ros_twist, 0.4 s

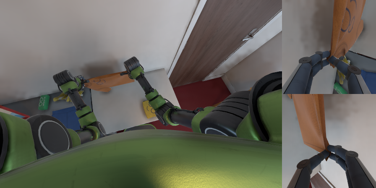R 590 19 317, 70 11 -70, 70 10 71, 0, tips 0 -6 144, 12 4 146, -12 5 146. L 536 396 317, 69 10 -72, -71 -11 -70, 0, tips 0 6 144, 12 -6 146, -12 -4 146. Base. Camera 90 -5 1045, 36 -4 -93, -12 -99 0

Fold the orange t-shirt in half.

right_twist: {linear: {x: -0.071, y: -0.009, z: -0.056}, angular: {x: -0.02, y: 0.10, z: -0.01}}
right_gripper: {position: 0.000}
right_thumb: {thumb_x: 0.000, thumb_y: 0.000, thumb_z: 0.000}
right_index: {index_x: 0.000, index_y: 0.000, index_z: 0.000}
right_middle: {middle_x: 0.000, middle_y: 0.000, middle_z: 0.000}
left_twist: {linear: {x: -0.074, y: -0.012, z: -0.055}, angular: {x: -0.02, y: 0.13, z: -0.01}}
left_gripper: {position: 0.000}
left_thumb: {thumb_x: 0.000, thumb_y: 0.000, thumb_z: 0.000}
left_index: {index_x: 0.000, index_y: 0.000, index_z: 0.000}
left_middle: {middle_x: 0.000, middle_y: 0.000, middle_z: 0.000}
cmd_vel: {linear: {x: 0.000, y: 0.000}, angular: {z: 0.000}}
